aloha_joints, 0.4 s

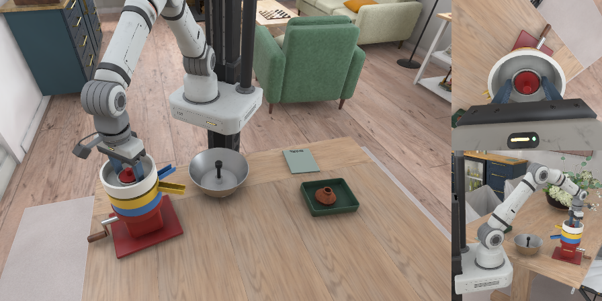R joints -14 34 84 0 62 14, 642 145 232, -1 0 -100, 0 -100 0, 62. Torso joints 484. Base. Camera 972 600 756, -67 -35 -66, -47 88 0
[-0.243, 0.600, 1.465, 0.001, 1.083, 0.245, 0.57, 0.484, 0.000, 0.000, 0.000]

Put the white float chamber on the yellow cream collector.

[-0.243, 0.610, 1.480, 0.001, 1.057, 0.244, 0.68, 0.484, 0.000, 0.000, 0.000]
